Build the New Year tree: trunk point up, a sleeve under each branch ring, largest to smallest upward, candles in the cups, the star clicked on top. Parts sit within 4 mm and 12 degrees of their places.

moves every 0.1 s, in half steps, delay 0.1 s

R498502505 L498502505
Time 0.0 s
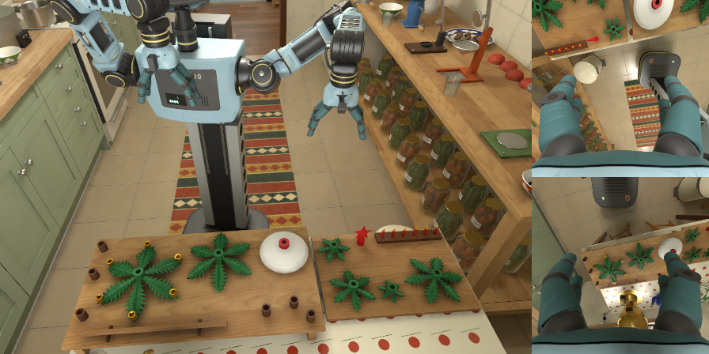C543 R439619451500600500599500485112t519434631i519566631m481566631r481434631e376574500 L544643446500600500401500514112t519566631i519434631m481434631r481566631e552600523

B502502505
B505506517
B510511533
B515517548
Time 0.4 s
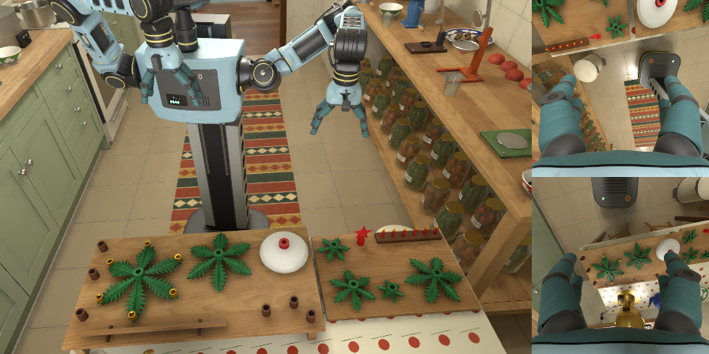C543 R442618450500600500599500488112t519434631i519566631m481566631r481434631e378574497 L548642448500600500401500511112t519566631i519434631m481434631r481566631e554600525

B519521560
L503502499 B521524567
B521525569
B520524567
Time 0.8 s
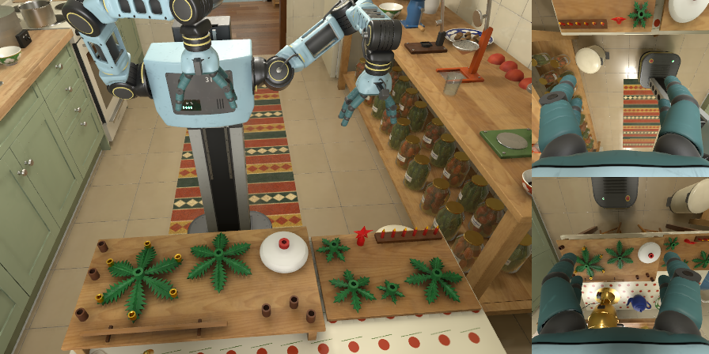C543 R466618444500600500600500507112t519434631i519566631m481566631r481434631e395575478 L570642461500600500400500493112t519566631i519434631m481434631r481566631e562600534

B518522561
B516518550
B512513536
B506506520
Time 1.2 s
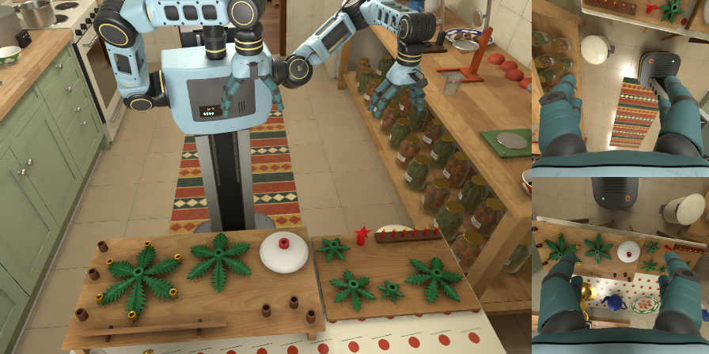C543 R492619440499600500597501523112t519434631i519566631m481566631r481434631e416575461 L592643475499600500403499476112t519566631i519434631m481434631r481566631e570600547

hold
hold
R496500500
hold
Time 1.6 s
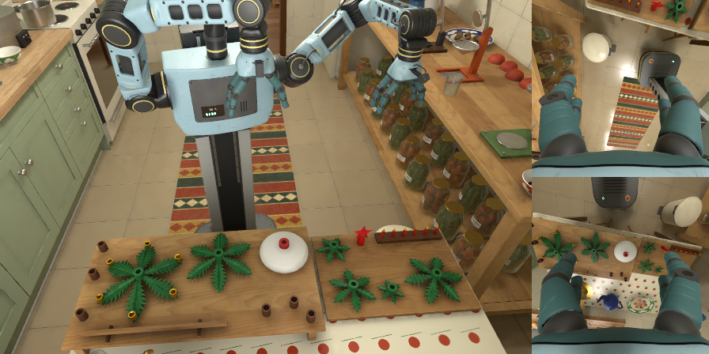C543 R493619441500600500597500525112t519434631i519566631m481566631r481434631e420575459 L592642477500600500403500474112t519566631i519434631m481434631r481566631e571600550

hold
hold
hold
hold
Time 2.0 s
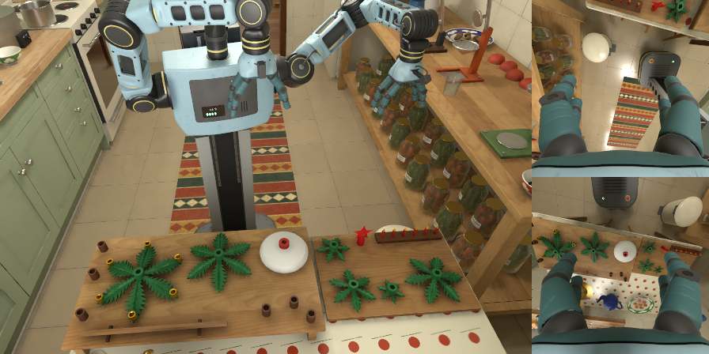C543 R494619440500600500597500525112t519434631i519566631m481566631r481434631e420575459 L593643477499600500403500474112t519566631i519434631m481434631r481566631e571600550

hold
hold
hold
R497504501 L497502501
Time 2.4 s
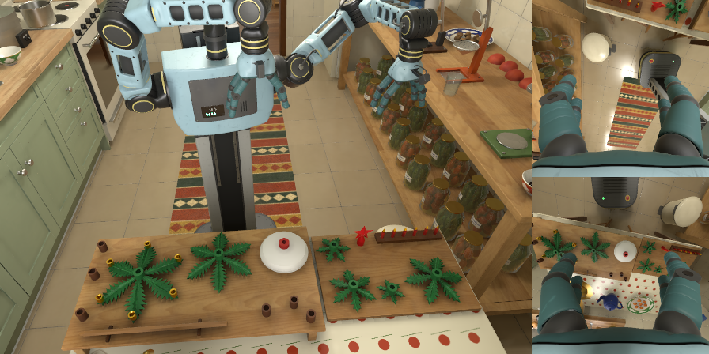C543 R494619440500600500597500525112t519434631i519566631m481566631r481434631e420575459 L592643477500600500403500474112t519566631i519434631m481434631r481566631e571600550

R497514503e502516501 L497514503e500516500
R495532502e502534501 L497530503e500534500
R497550503e503550499 L497548501e500550500
R497562501e501554498 L497560501e502556501
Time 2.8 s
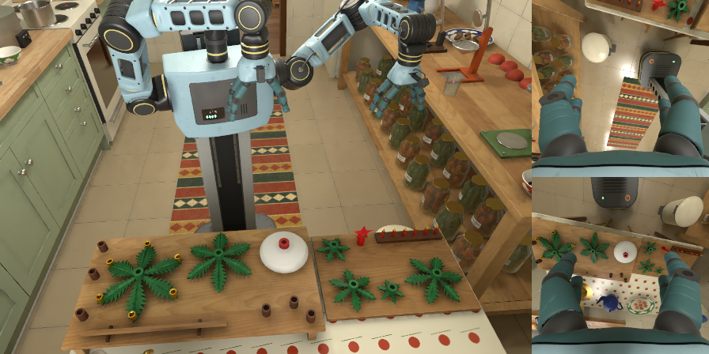C543 R494624440500600500597500525112t519434631i519566631m481566631r481434631e420580459 L592648477500600500403500474112t519566631i519434631m481434631r481566631e571605550

R497560501e501554498 L497560501e502556501
R497556501e501552498 L497556501e502554501
R497548503e503550499 L497548503e500550500
R497546503e503550499 L497546503e500548500
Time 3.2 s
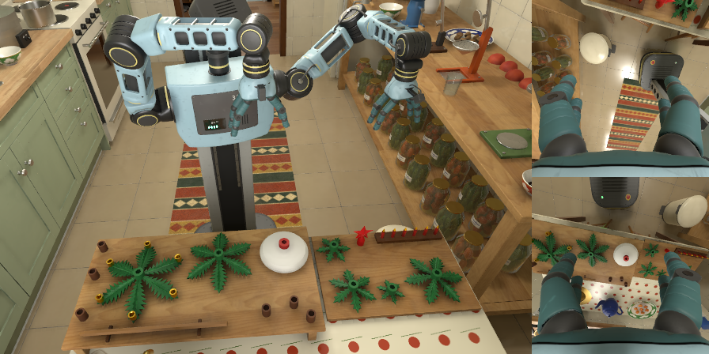C543 R494634440500600500597500525112t519434631i519566631m481566631r481434631e420587459 L592657477500600500403500474112t519566631i519434631m481434631r481566631e571612550

R497540503e504550502 L497540501e501548498
R497530501e505544502 L497528501e500540496
R497514501
hold
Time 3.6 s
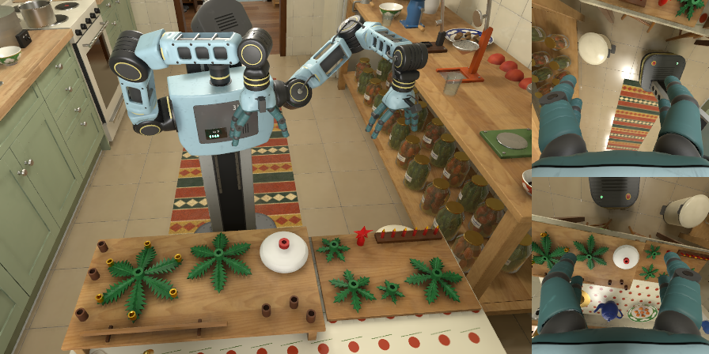C543 R494640440500600500597500525112t519434631i519566631m481566631r481434631e420596459 L592664477500600500403500474112t519566631i519434631m481434631r481566631e571621550

hold
hold
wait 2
L495502496497498501500
L490508484493494506500
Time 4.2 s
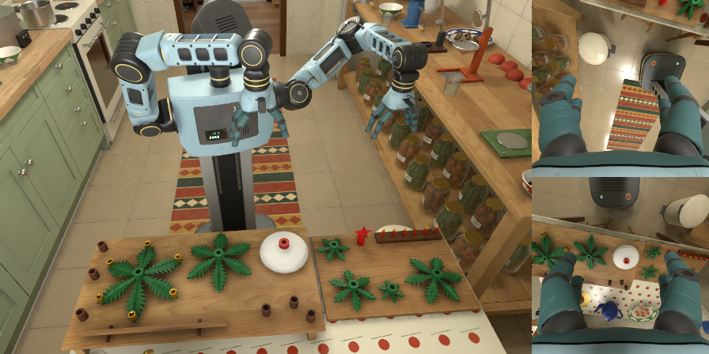C543 R494640440500600500597500525112t519434631i519566631m481566631r481434631e420597459 L592664477500600500403500474112t519566631i519434631m481434631r481566631e571622550

L481518465483486512500
L472528441475476521500
L457534417467466533500e533542486
L441534394461454546500e541556482
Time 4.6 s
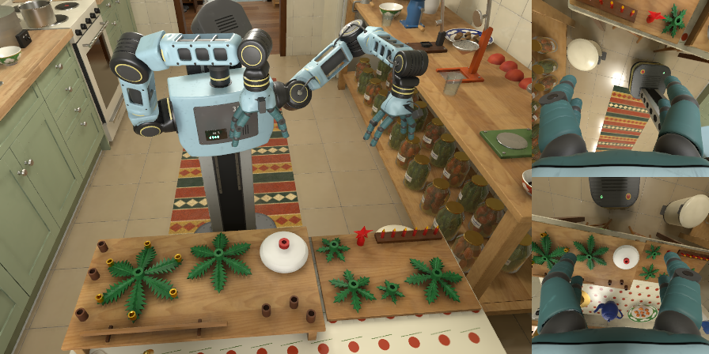C543 R494640440500600500597500525112t519434631i519566631m481566631r481434631e420597459 L588669467489598486409484463112t519566631i519434631m481434631r481566631e575626548

L423528375461444561500e547566475
L405514360462434579500e547572464
L391496349468426600500e547582455
L380476344477422619500e544592447
